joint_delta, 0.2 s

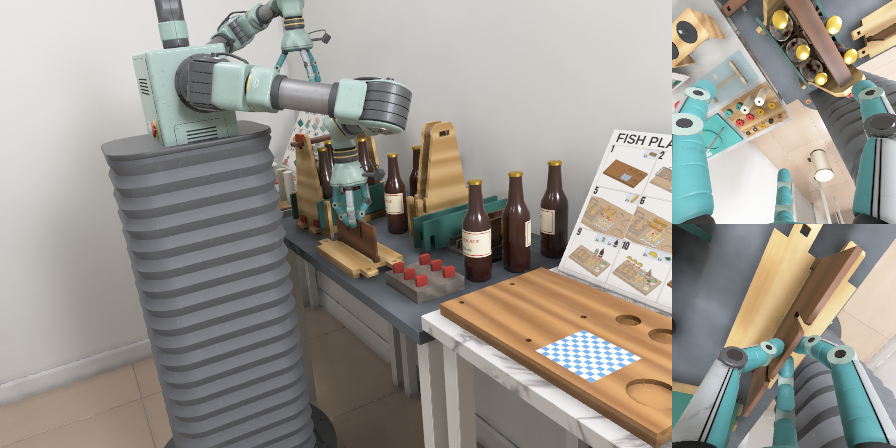R joints 76 47 -103 132 -144 100 58, 338 -207 106, -1 -7 -100, -100 0 1, 10, tips 0 -8 147, 13 9 147, -12 10 147. L joints 113 44 -84 114 -111 129 -62, 406 198 428, 0 0 -100, 0 -100 0, 142, tips 0 82 147, 71 -41 147, -71 -41 147. Torso joints 494. Base. Camera -226 -1399 538, 38 87 -31, 90 -43 -11

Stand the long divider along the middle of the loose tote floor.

R500500500500500500500502t500497500i502500500m498500500 B500500500
